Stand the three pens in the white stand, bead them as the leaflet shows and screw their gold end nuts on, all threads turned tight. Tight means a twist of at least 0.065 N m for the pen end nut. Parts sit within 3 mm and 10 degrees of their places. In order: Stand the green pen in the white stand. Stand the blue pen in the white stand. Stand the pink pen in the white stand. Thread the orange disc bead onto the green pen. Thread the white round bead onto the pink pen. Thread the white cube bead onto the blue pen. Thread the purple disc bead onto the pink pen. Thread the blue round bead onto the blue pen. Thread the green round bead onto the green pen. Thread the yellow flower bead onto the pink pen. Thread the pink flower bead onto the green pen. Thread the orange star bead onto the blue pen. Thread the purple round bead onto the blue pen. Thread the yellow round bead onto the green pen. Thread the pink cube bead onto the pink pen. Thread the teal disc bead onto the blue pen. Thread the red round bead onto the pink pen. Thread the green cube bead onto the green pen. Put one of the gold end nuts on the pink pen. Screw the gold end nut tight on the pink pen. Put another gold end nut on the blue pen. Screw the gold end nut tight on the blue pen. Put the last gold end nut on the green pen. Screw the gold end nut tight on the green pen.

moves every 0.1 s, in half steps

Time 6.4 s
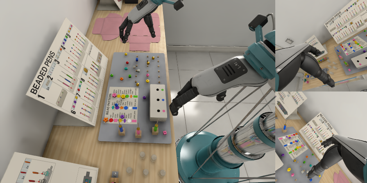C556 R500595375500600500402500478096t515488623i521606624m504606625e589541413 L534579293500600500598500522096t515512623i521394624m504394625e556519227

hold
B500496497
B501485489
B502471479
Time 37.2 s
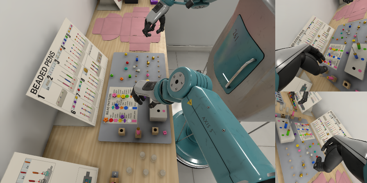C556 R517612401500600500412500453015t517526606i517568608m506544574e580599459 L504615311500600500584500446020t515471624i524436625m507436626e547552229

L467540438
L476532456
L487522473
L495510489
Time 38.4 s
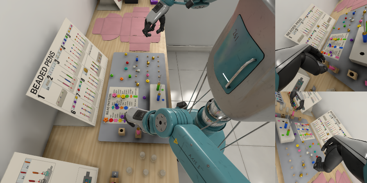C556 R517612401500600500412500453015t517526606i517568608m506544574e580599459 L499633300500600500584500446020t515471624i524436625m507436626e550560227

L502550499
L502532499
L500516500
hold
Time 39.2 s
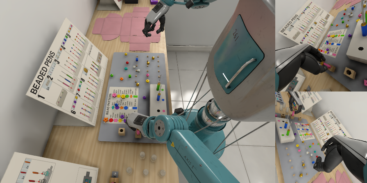C556 R517612401500600500412500453015t517526606i517568608m506544574e580599459 L499642300500600500584500446015t515468624i524438625m507439626e550564228

Lt500496500i500505500m500506499
Lt500496500i500505500m500506499
Lt500501500i500505500m500503500
Li500505500m499500500
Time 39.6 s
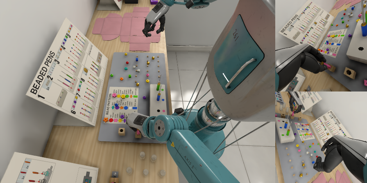C556 R517612401500600500412500453015t517526606i517568608m506544574e580599459 L499642300500600500584500446008t515466625i524444626m507443626e550564228

Li500505500
Lt500495499i499501499m500503499
Lt500493499i499501499m500504499
Lt500494499i499500499
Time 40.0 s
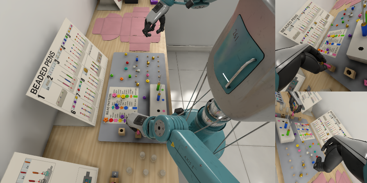C556 R517612401500600500412500453015t517526606i517568608m506544574e580599459 L499642300500600500584500446006t515465625i524446625m506444626e550564228

hold
hold
L500488500i500502499e497486499
L500472500m500504498
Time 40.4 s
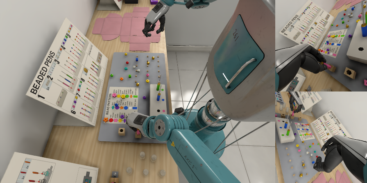C556 R517612401500600500412500453015t517526606i517568608m506544574e580599459 L499641300500600500584500446006t515465625i524446625m506444626e550563228

L502450504
L506438508
L521432528
L538440548
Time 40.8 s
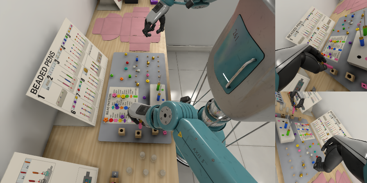C556 R517612401500600500412500453015t517526606i517568608m506544574e580599459 L502628304500600500584500446005t515465625i524446625m507444626e550558226

L557462565
L569486575t500494498i499501500e462508535
L570508572
L563518562t500493498m499504498
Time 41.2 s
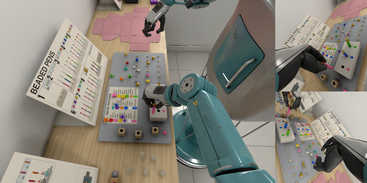C556 R517612401500600500412500453015t517526606i517568608m506544574e580599459 L516626319500600500584500446005t515465624i523446625m507444626e543559233

L547520544
L529516526i500502499m500505498
L513510512
Lt500496499i500501500m500504499
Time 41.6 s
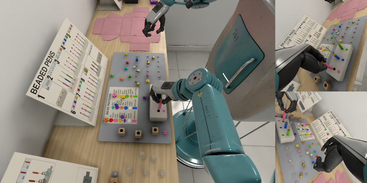C556 R517612401500600500412500453015t517526606i517568608m506544574e580599459 L521629324500600500585500447005t515465624i524446625m507444626e539565238

Lm500504498
L500500500
hold
L500504500
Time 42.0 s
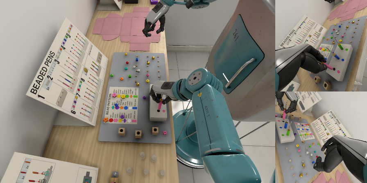C556 R517612401500600500412500453015t517526606i517568608m506544574e580599459 L521629324500600500584500446005t515465624i524446625m507444626e539565239

L498510501
L498518501
L498524501
L498524501
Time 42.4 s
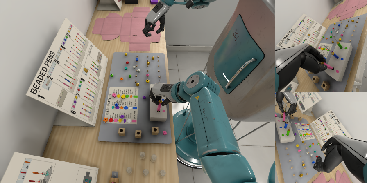C556 R517612401500600500412500453015t517526606i517568608m506544574e580599459 L521633324500600500584500446005t515465624i524446625m507444626e540567239

L498520501
L500514500500498500500
L500506500500490500500
L500502500501496502500
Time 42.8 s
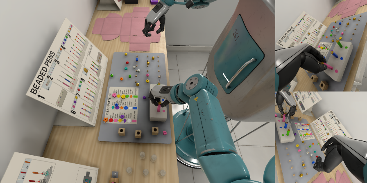C556 R517612401500600500412500453015t517526606i517568608m506544574e580599459 L520635324500600500586500450005t515465624i524446625m507444626e540569240

L500504500500514500500e501488493
L501508497500520500500
L501514497500508500500
L502520499500496500500
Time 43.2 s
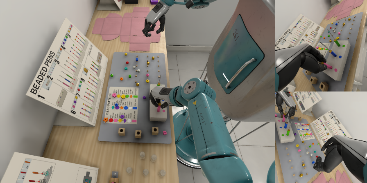C556 R517612401500600500412500453015t517526606i517568608m506544574e580599459 L521638324500600500582500443005t515465624i524446625m507444626e540568239

L503522501500492500500
L503518501500494500500
L500508500500496500500
hold
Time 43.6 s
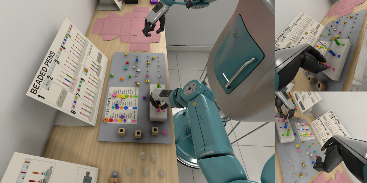C556 R517612401500600500412500453015t517526606i517568608m506544574e580599459 L521640324500600500584500446005t515465624i524446625m507444626e541571240

hold
hold
Lt500498499m500502499
Lt500501500i500501500m500501500
Li500499500m500499500
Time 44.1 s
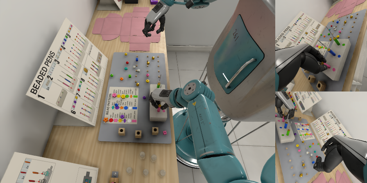C556 R517612401500600500412500453015t517526606i517568608m506544574e580599459 L521640324500600500584500446006t515466624i524446625m507444626e541571240

Lt500501500i500498500m500498500
Lt500502500i500497500m500497500
Lt500503500i500496500m500497500
Lt500506500i500491500m500493500
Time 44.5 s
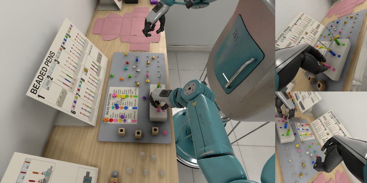C556 R517612401500600500412500453015t517526606i517568608m506544574e580599459 L521640324500600500584500446013t515469625i524442625m507441626e541571240

Lt500503500
Lt500501500i500495500
hold
hold
hold
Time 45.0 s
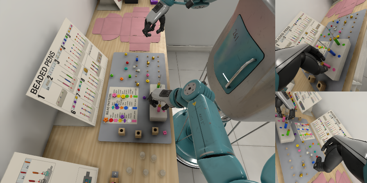C556 R517612401500600500412500453015t517526606i517568608m506544574e580599459 L521640324500600500584500446021t515471625i524436625m507435626e541571240

R494508496500498500500 L500488500
R484516490500496500500 L500472500
R470530481500492500500 L500446500
R457544472500488500500 L500426500e490452494
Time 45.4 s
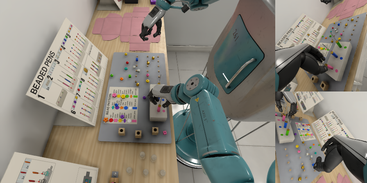C556 R513616398500600500414500449015t517526606i517568608m506544574e578601457 L521632324500600500584500446021t515471625i524436625m507435626e540568239

R445554467500484500500 L500416500e490444494
R436560463500482500500 L496418496e496444491
R433562460498482501500 L480424483
R432564458498482501500 L464430464
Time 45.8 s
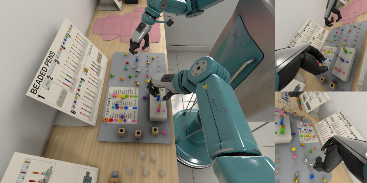C556 R501628391501600500420501440015t517526606i517568608m506544574e571605449 L519617322500600500584500446021t515471625i524436625m507435626e540557236

R435564459499482503500 L460438442
R435566459501482502500 L465448421
R436568461501484502500 L478472403
R439568463499484503500 L489496394
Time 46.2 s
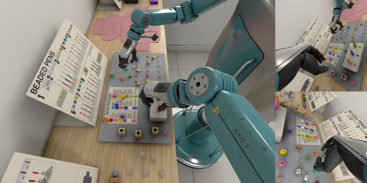C556 R485644381501600500429501429015t517526606i517568608m506544574e562606438 L512607304500600500584500446021t515471625i524436625m507435626e554550223

R446564469499484503500 L498516398
R453556474498486501500 L502526411
R467542483498490501500 L502524436
R481526489501494502500 L500516460500498500500
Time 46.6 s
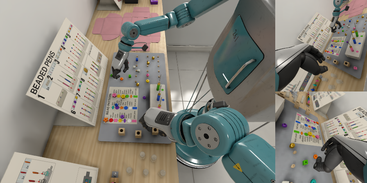C556 R477654377501600500436500423015t517526606i517568608m506544574e555605428 L512611287500600500584501446021t515471625i524436625m507435626e572552214

R491512496 L499508480
L499504494
hold
hold
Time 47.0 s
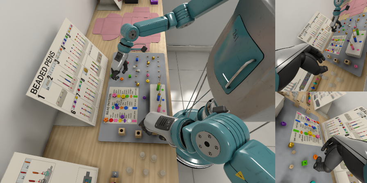C556 R476655376500600500437500422015t517526606i517568608m506544574e554605427 L512612286500600500585501447021t515471625i524436625m507435626e574552213

hold
R500508500498500501500
R501518502
R501530502496500502500
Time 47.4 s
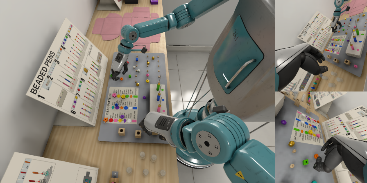C556 R476658376500600499437499422015t517526606i517568608m506544574e554606427 L512612286500600500585500447021t515471625i524436625m507435626e574552213

R499536503497500504500
R498532501497500504500
R500520500
R502510499
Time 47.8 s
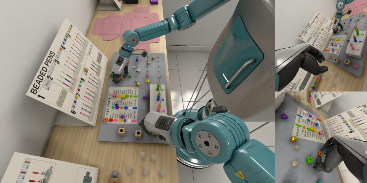C556 R476663376498600498437497422015t517526606i517568608m506544574e555607425 L512612286500600500585500447021t515471625i524436625m507435626e574552213

hold
hold
Rt500503500i500497500
Rt500505500i500495500
Ri501495500
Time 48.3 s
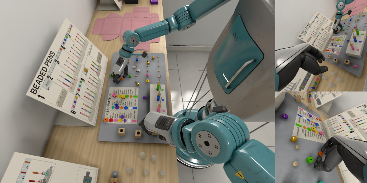C556 R476663376498600498437497422011t517529606i517565608m506544574e556607425 L512612286500600500585501447021t515471625i524436625m507435626e574552213

Ri501495500
Ri501495500
Rt500501500i500495500
Ri500499499
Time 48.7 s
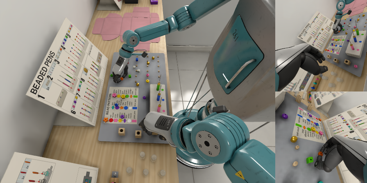C556 R476663376498600498437497422007t517531606i518560608m506544574e556607425 L512612286500600500585501447021t515471625i524436625m507435626e574552213

Rt500499500i500499499m500500499
Rm500500498
Rt500501499i500497499m500500497
Ri500498500
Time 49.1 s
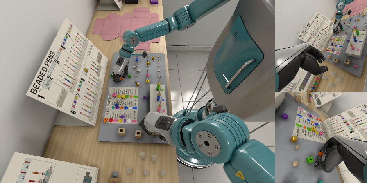C556 R476663376498600498437497422007t517530606i518560608m506544572e556607425 L512612286500600500585500447021t515471625i524436625m507435626e574552213

hold
Rm500500499
hold
R500494500501500497500
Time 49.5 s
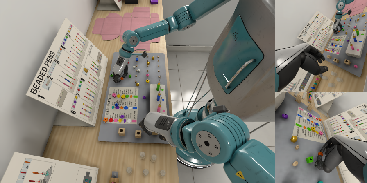C556 R476663376498600498437497422006t517531606i518560608m506544570e556607425 L512612286500600500585500447021t515471625i524436625m507435626e574552213

R500484500503500496500
R504466496504502498500
R514446488502504499500
R530428480502508499500
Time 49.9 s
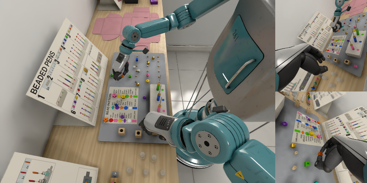C556 R478657375499600499436499423006t517531606i518560608m506544570e556607427 L512612286500600500585500447021t515471625i524436625m507435626e574552213

R546418472502510499500
R561418465499510498500
R566420462499510498500
R572426461499510498500
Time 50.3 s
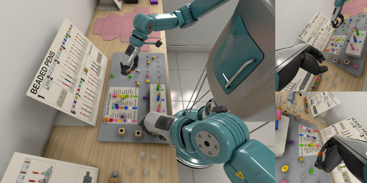C556 R489639369499600500430499428006t517531606i518560608m506544570e559608431 L512612286500600500585501447021t515471625i524436625m507435626e574552213

R576430460500510500500
R581436457500510500500
R584442453499510498500
R584450453501510497500
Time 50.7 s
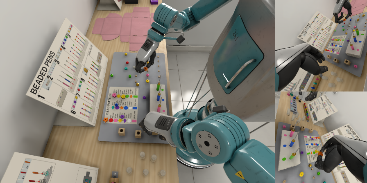C556 R508624359499600499424499435006t517531606i518560608m506544570e562611429 L512612286500600500585500447021t515471625i524436625m507435626e574552213

R581462457501508497500
R567474464499506498500
R546486477499504498500
R525494487
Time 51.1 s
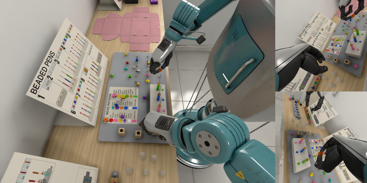C556 R521619353499600499421499438006t517531606i518560608m506544570e563613423 L512612286500600500585500447021t515471625i524436625m507435626e574552213

hold
R504500498502500499500
hold
hold
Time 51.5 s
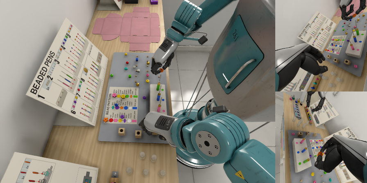C556 R522619352500600500421500439006t517531606i518560608m506544570e563613422 L512612286500600500585500447021t515471625i524436625m507435626e574552213

R499510498
R501522497
R502528499
R500526500
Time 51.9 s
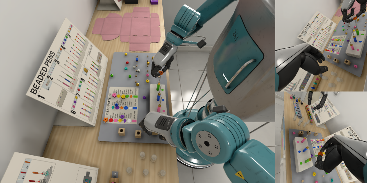C556 R522623352500600500421500439006t517531606i518560608m506544570e565614423 L512612286500600500585501447021t515471625i524436625m507435626e574552213

R500524500
R500524500
R500534500
R498544501
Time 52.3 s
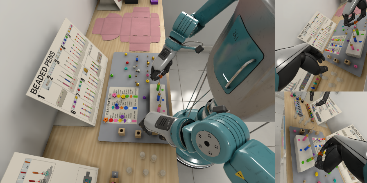C556 R522630352500600500421500439006t517531606i518560608m506544570e568616424 L512612286500600500585501447021t515471625i524436625m507435626e574552213

R500548500
R500546500
R500540500
R498530501
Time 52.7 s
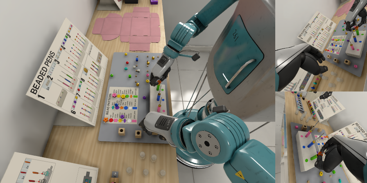C556 R522639352500600500421500439006t517531606i518560608m506544570e573617426 L512612286500600500585501447021t515471625i524436625m507435626e574552213

R500516500i500499500
Rt500499500i500501500
Rt500498500i500502500
Rt500497501i500502500
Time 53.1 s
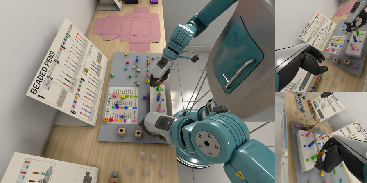C556 R522640352500600500421500439008t517530606i518561609m506544570e574618427 L512612286500600500585501447021t515471625i524436625m507435626e574552213

Rt500497500i500503500
Rt500495500i499507499m500500502
Rt500498500i499506499m500500503
hold
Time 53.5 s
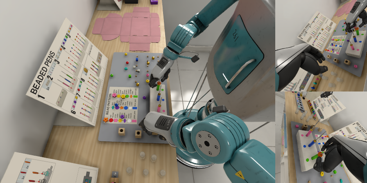C556 R522640352500600500421500439015t517526606i517568608m506544573e574618427 L512612286500600500585500447021t515471625i524436625m507435626e574552213

Ri500501500m500500502
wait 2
R500488500 L499500494
R500474500 L499500485
R500450500 L498500474
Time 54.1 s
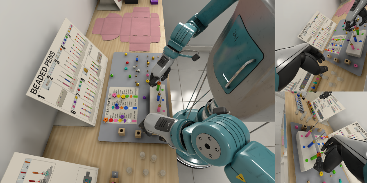C556 R522638352500600500421500439015t517526606i517568608m506544574e572617426 L512612284500600500585500447021t515471625i524436625m507435626e575552213

R498430501 L499500467
R497420504500504500500 L499500471
R495418512500510500500 L499500480
R488426529500520500500t500502500i500498500m500500499
